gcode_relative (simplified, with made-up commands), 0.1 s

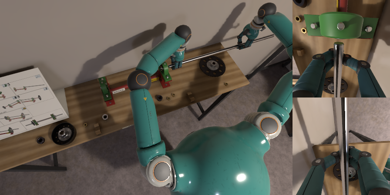R 554 -507 90, 1 1 -100, -100 1 -1, 0, tips 0 0 141, 12 4 144, -12 4 144. L 555 -66 89, 0 0 -100, 100 0 0, 0, tips 0 -1 141, 12 -2 144, -12 -2 144. Base. Camera 101 279 841, 39 -16 -91, -35 -94 1

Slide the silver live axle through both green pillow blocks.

T1 G91 G1 X2.6 Y2.5 Z-0.9
T2 G91 G1 X0.2 Y3.9 Z0.1
